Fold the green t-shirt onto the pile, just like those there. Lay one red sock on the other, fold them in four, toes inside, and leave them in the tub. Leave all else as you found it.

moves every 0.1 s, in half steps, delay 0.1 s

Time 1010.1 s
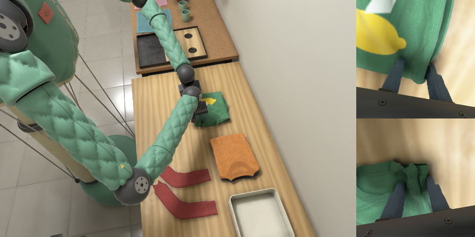C556 R507764423515599502402515486033e445682311 L500764458515599502402515485034e436668561

R503506500500500503497 L500506503500500503497
R503506500 L503506503
R501506499500500500497 L501506501501500501497
R503506500 L501508501
R500506500499500501497 L500508503500500500497
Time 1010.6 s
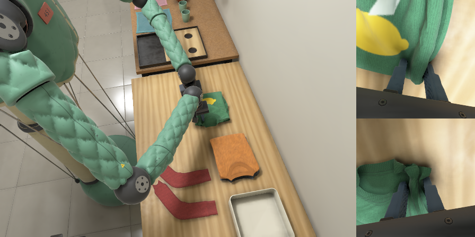C556 R508764423515599502402515485027e446682311 L501764458515599502402515485028e436667560

hold
R499506499500500503497 L497508503500500503497
hold
R496508498500500500497
L496508501501500501497
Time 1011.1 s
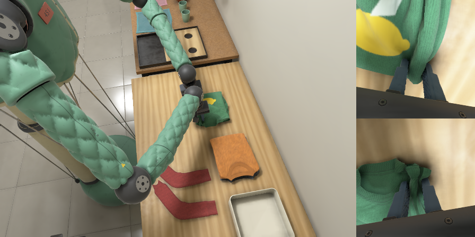C556 R508764423514599502402515485020e446682311 L502764458515599502402515485024e436667560

R496508498500500503497
L494508503
hold
hold
R496506498499500501493 L494506503500500503493
R494504500 L494504503
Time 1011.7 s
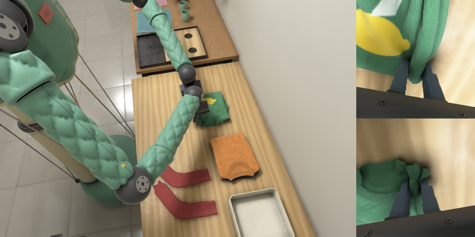C556 R509764423514599503402515485018e446682311 L502764458515599502402515485023e436667560

R494504500499500501495 L494504503499500501493
hold
R496504498500502503496 L496504501501500501495
hold
R496504498 L497504503501500501496
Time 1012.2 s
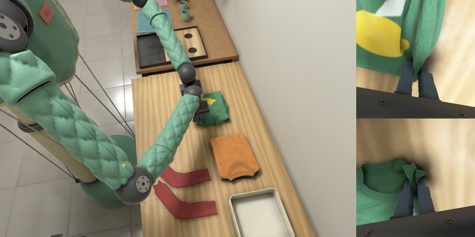C556 R508764423514599502402514485009e446682311 L502764458515599502402515485010e436667561

R496504498500500500500
R496504498500500500497
R496504498499500501504
L497504503499500501497
L497504503499500501504
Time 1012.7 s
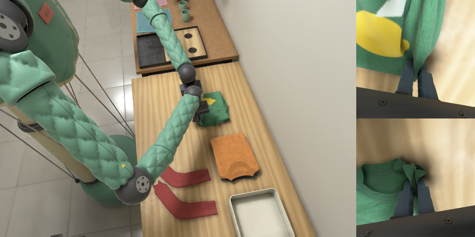C556 R508764423514599502402514485009e446682311 L502764458515599502402515486009e436667561

hold
hold
hold
R499498499 L497498503
R500490500 L500490503
R503482500 L504480504501500501500
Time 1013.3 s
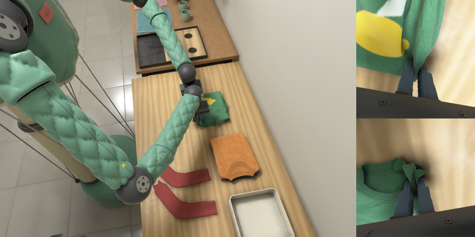C556 R508763423514599502402514485009e446682311 L502763458514599501402514485009e436667561

R506472500e517488503 L507472505
R510464502500500503500 L510462502500500503500
R513458502 L513456502
R518452502500500503504 L517450503500500503500e523474501
R520450504500500503500 L520448504500500503500
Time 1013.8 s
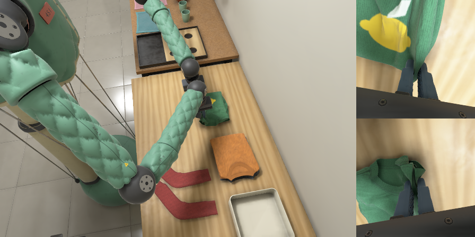C556 R511755423512599502402512485008e449679311 L505755458512599502402512485009e438664562

R523450504498500504500 L524448505500500503500
R527450505498500504500 L528450507498500504500
R530452505498500504500 L530452505500500506500
R531452507500500503500 L531452507
R532452505500500506500 L534450507500500503500
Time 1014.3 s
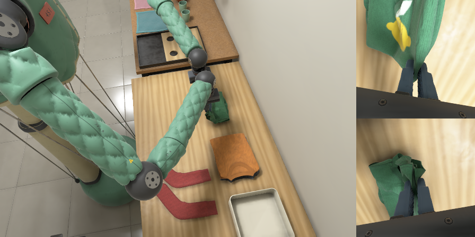C556 R519742425508600501401509485008e455674312 L513742459509600501401509485009e443657563

R532454505 L532452505498500504500
R534454504498502504500 L532452505500500506500
R532456505 L532454505500500506500
R535454503500500503500 L535456503
R535456500500500503500 L537456501500500503500
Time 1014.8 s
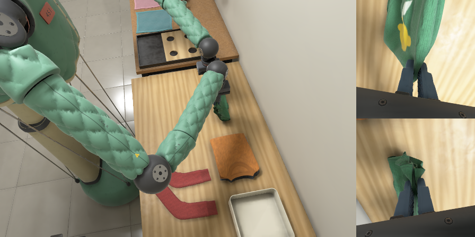C556 R529730426505600501401505486008e462670315 L523729461504600501401504485009e448651563

R535458497500500503500 L535458497500500503500e529478478
R534460496498500504500 L537458496500500503500e531476477
R534460493 L536460494500500503500
R531464493500500503500 L531466493500500503500
R527472494 L527470494499500501500
